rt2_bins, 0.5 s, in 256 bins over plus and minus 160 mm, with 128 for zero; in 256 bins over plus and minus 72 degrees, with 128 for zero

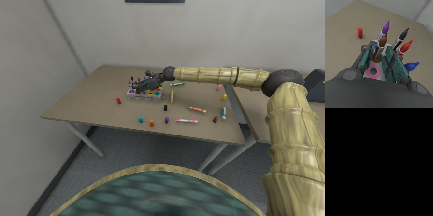R 710 252 85, 0 87 -50, 100 -1 -1, 30. Base. Camera 130 11 518, 68 10 -72, 14 -99 0

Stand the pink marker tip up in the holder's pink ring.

0 105 71 145 106 127 129 169 128 128 128
